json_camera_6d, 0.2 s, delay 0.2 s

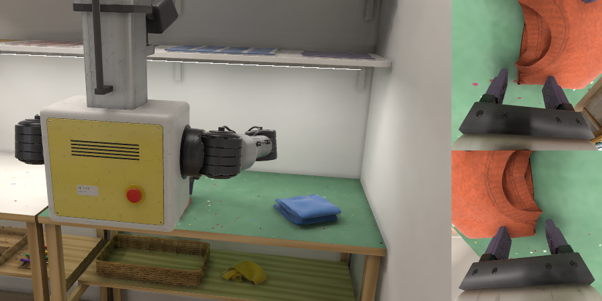R -151 157 1678, -12 99 12, 14 -10 99, 64. L -278 146 1698, 2 100 10, -14 10 -98, 64. Base. Camera 1456, 3 -96 -29
{"right": {"position": [-0.151, 0.157, 1.678], "rotation": [-0.983, -0.135, 0.123, 0.137, -0.101, 0.985], "gripper": 0.064}, "left": {"position": [-0.278, 0.146, 1.698], "rotation": [0.990, -0.001, -0.142, -0.141, 0.099, -0.985], "gripper": 0.064}, "base": [0.000, 0.000, 0.000]}

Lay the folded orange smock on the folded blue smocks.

{"right": {"position": [-0.152, 0.173, 1.679], "rotation": [-0.983, -0.136, 0.123, 0.137, -0.102, 0.985], "gripper": 0.064}, "left": {"position": [-0.279, 0.163, 1.698], "rotation": [0.990, -0.002, -0.142, -0.141, 0.100, -0.985], "gripper": 0.064}, "base": [0.000, 0.000, 0.000]}
